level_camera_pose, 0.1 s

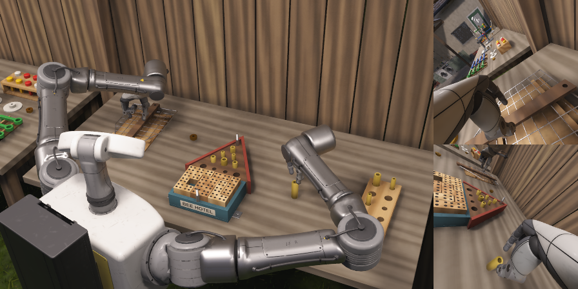R 194 1095 1297, 1 100 0, -29 0 96, 18, tips 15 26 134, 17 75 136, 7 47 80, -11 43 71. L -348 1117 1697, 0 100 0, 95 0 -32, 25, tips 14 -22 134, 17 -79 136, 6 -47 80, -11 -44 71. Base. Camera 1188, -3 60 80, 100 4 0
R548774574501600500471500596018t500500500i500500500m500500500r500500500 L413779674500600500595500468025t500500500i500500500m500500500r500500500 B500500500

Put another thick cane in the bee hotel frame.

R548774574500600500472500596020t500499500i500501499 L413779674500600500595500468026t500500501
